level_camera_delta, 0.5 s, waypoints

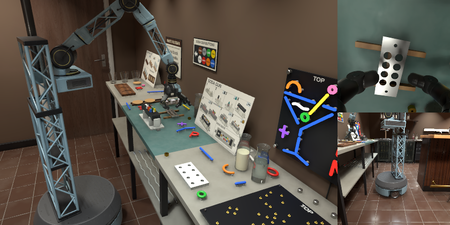R 26 603 1583, 2 100 1, 89 -2 46, 49, tips 0 -37 162, 30 119 162, 0 35 165, -30 121 159. Base. Camera 1554, 0 37 93, 100 0 0

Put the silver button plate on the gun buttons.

R498501494499515502505t500498499i500507495m500503499r500504498 B500500500
